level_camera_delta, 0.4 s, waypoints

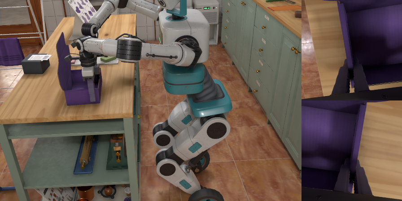R -318 742 1546, -1 100 0, -8 0 100, 10. L -295 733 1322, -1 100 0, -8 0 100, 9. Base. Camera 762, -2 50 87, 100 4 0

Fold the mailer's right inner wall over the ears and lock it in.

R501518499499500499497 L500505499500501499491 B500500500
